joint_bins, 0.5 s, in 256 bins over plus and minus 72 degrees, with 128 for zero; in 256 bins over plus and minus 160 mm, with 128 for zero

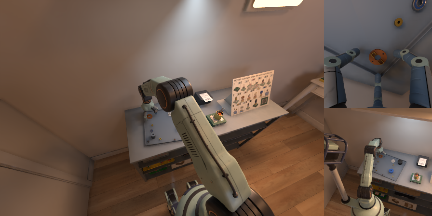R joints -11 52 68 -3 52 -73, 599 125 834, 1 -1 -100, 6 100 -1, 84, tips 0 -55 147, 42 24 147, -41 23 147. Torso joints 268. Base. Camera 49 187 1515, 64 -20 -74, -30 -95 0

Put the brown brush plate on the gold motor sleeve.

128 128 128 128 128 128 101 128 140 123 122 125 121 133 125 122 128 128 128 128
